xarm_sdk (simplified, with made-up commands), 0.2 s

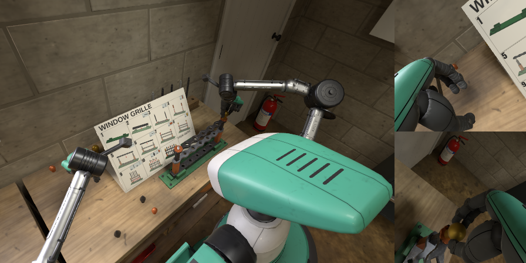R 437 -335 225, -1 2 -100, 6 -100 -2, 21, tips 15 29 124, 24 65 125, 6 65 125, -10 43 56, -22 42 51. L 523 235 213, 1 -2 -100, -100 1 -1, 39, tips 15 -20 124, 24 -74 126, 7 -74 125, -10 -40 66, -21 -39 59. Base. Camera 98 322 815, 41 -57 -71, -71 -69 15
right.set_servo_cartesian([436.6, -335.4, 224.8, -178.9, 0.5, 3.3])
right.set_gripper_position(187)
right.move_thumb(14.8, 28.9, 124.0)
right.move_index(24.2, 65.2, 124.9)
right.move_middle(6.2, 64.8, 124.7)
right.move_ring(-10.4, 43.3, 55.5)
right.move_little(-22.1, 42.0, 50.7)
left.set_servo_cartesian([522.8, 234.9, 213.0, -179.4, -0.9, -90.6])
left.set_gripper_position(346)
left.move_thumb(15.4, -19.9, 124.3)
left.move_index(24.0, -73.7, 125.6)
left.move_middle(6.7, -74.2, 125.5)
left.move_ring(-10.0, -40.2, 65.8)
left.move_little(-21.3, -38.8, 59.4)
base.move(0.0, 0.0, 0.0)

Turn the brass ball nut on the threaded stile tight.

right.set_servo_cartesian([436.9, -335.4, 226.4, -179.4, 1.1, -23.7])
right.set_gripper_position(55)
right.move_thumb(16.8, 47.9, 118.0)
right.move_index(22.0, 56.4, 123.1)
right.move_middle(6.1, 55.9, 121.7)
right.move_ring(-10.6, 43.6, 55.4)
right.move_little(-21.7, 42.0, 50.6)
left.set_servo_cartesian([522.7, 235.1, 213.2, -179.4, -0.9, -90.6])
left.set_gripper_position(350)
left.move_thumb(15.4, -20.0, 124.3)
left.move_index(24.2, -74.2, 125.6)
left.move_ring(-10.4, -40.6, 65.1)
left.move_little(-20.8, -38.5, 58.6)
base.move(0.1, 0.0, 0.0)
